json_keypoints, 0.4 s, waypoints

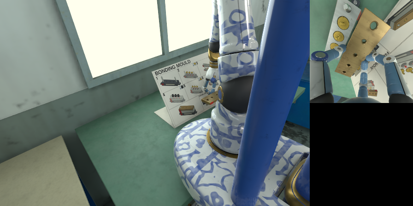R 325 -266 925, -1 1 -100, 100 0 -1, 40, tips 0 -48 147, 9 16 141, -9 15 141. Base. Camera -137 398 1375, 72 -46 -52, -59 -79 -12
{"arm": {"points": [326.4, -267.0, 1045.3, 295.3, -266.3, 925.5, 355.4, -266.4, 925.0], "thumb": [0.0, -48.1, 146.6], "index": [9.1, 15.5, 141.2], "middle": [-9.4, 15.5, 141.3]}, "base": [0.0, 0.0, 0.000]}

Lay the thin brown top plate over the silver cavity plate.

{"arm": {"points": [279.4, -264.5, 1046.1, 255.3, -264.0, 926.4, 300.5, -263.1, 925.8], "thumb": [0.0, -17.0, 138.0], "index": [1.9, -3.3, 133.0], "middle": [-2.4, -2.6, 134.2]}, "base": [0.0, 0.1, 0.000]}
